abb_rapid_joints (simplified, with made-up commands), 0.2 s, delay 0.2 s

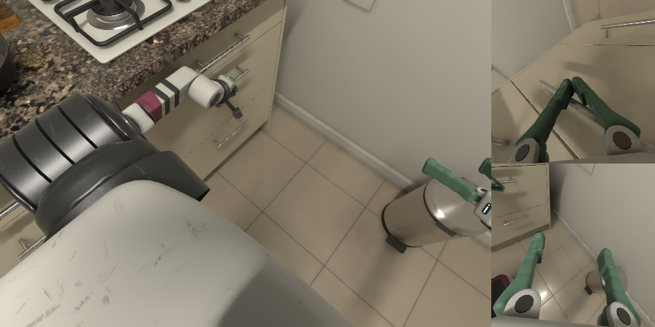R joints 20 28 113 -124 73 -18, 491 -119 412, 62 58 -52, 68 -73 -1, 90. L joints 4 43 74 -150 35 -90, 492 467 189, 69 27 -67, -71 7 -70, 0. Torso joints 644. Camera 97 41 795, 33 30 -90, 68 -74 0
T_ROB_R: MoveAbsJ [19.9,28.1,113.3,-123.7,73.1,-18.1], v10, fine, tool0;
T_ROB_R: g_MoveTo 89.9;
T_ROB_L: MoveAbsJ [3.9,43.1,73.7,-150.4,35.4,-89.7], v10, fine, tool0;
T_ROB_L: g_MoveTo 0.0;
Set_torso [644.0];

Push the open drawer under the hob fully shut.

T_ROB_R: MoveAbsJ [19.8,28.2,113.2,-123.5,72.9,-18.3], v20, fine, tool0;
T_ROB_L: MoveAbsJ [3.3,41.7,78.6,-156.1,39.3,-84.6], v150, fine, tool0;
T_ROB_L: g_MoveTo 40.0;
